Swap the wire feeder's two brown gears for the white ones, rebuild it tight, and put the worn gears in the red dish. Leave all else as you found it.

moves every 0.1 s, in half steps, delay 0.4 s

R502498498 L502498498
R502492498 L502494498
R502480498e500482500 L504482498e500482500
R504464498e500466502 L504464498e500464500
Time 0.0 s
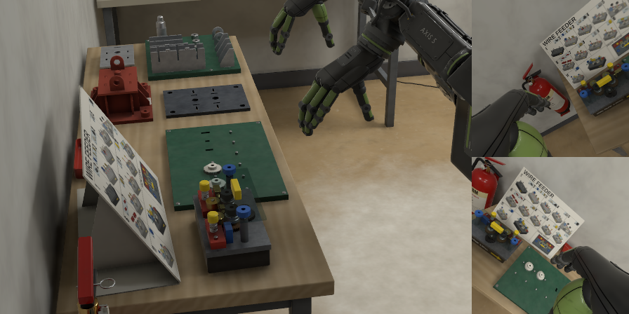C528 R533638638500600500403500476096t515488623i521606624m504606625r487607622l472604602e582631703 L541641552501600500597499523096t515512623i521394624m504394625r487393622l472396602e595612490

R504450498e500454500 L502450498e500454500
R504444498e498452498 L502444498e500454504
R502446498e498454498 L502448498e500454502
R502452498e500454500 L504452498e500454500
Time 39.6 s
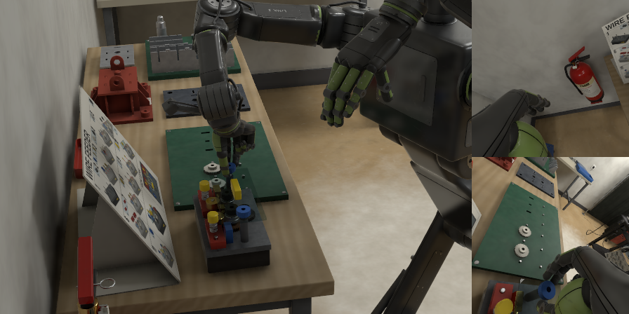C528 R491689602500600500543500590030t515524624i524569625m506570626r490540566l479539559e486624649 L545620520501600501584499554096t515512623i521394624m504394625r487393622l472396602e622605494

R502498505497616501500
R503498503497614501500
R504498502497614501500
R504498502497614501500e527490599
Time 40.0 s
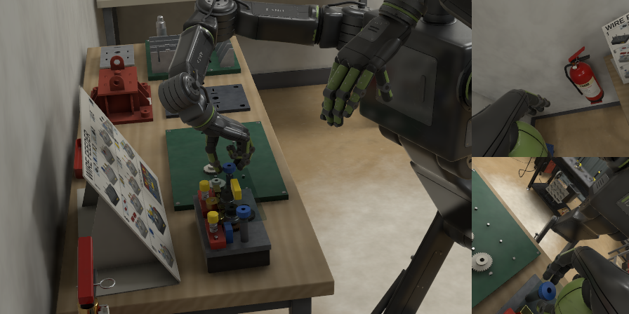C528 R491689602500600500596500527030t515524624i524569625m506570626r490540566l479539559e485626662 L545620520501600501584499554096t515512623i521394624m504394625r487393622l472396602e622605494

R504498502497612501500
R504498502497602501500
R506498501497594501500
R507498499497570501500
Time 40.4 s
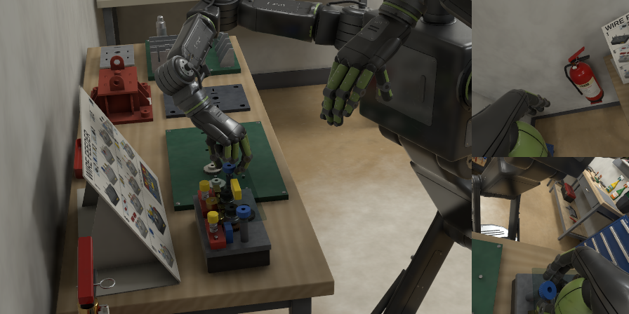C528 R492689602500600501583500445030t515524624i524569625m506570626r490540566l479539559e489626683 L545620520501600501584499554096t515512623i521394624m504394625r487393622l472396602e622605494

R505496498497534501500
hold
R502498501500500500500
hold
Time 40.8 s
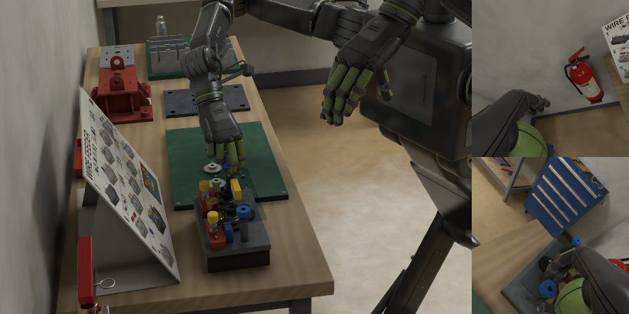C528 R492689602500600500531500405030t515524624i524569625m506570626r490540566l479539559e495623696 L545620520501600501584499554096t515512623i521394624m504394625r487393622l472396602e622605494

R502498501500498500500t500504501i500495500m500494500
R502498501500494500500
R502500501500486500500t500504500i500495500
R501500503500476500500t500503499i500499500m500498499
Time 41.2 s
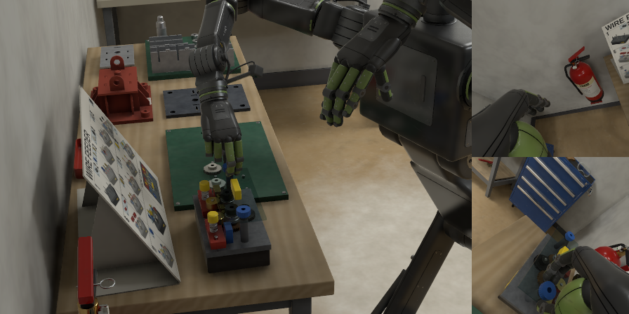C528 R492689602500600500527500404030t515524624i524569625m506570626r490540566l479539559e495623697 L545620520501600501584499554096t515512623i521394624m504394625r487393622l472396602e622605494

R501500503502460501500t501510497i499496499m500495497r500500498l500500498
R501498503502440501500t501514496i499494498m500492497r500500497
R501498503501420498500t501516495i499492497m500491496l501500497
R501498503501400498500t501517494i499491497m500490496r500500497
